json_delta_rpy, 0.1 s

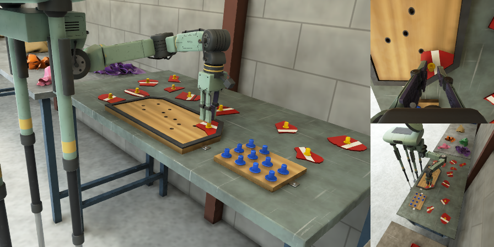R 427 -476 64, 0 0 -100, 99 -16 0, 24. Base. Camera -447 -1044 446, 74 56 -37, 62 -78 6

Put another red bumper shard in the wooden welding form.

{"arm": {"position": {"x": 12.9, "y": 15.7, "z": 3.7}, "rotation": {"roll": 0.0, "pitch": 0.0, "yaw": 3.8}, "grip": 0.28}}
